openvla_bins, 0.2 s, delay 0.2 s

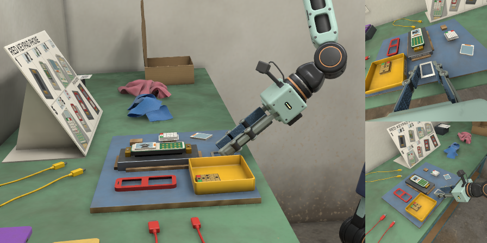R 98 53 1059, -75 64 14, -4 -27 96, 41. Camera 375, -4 -96 -27

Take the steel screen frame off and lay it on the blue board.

128 128 128 129 128 127 97
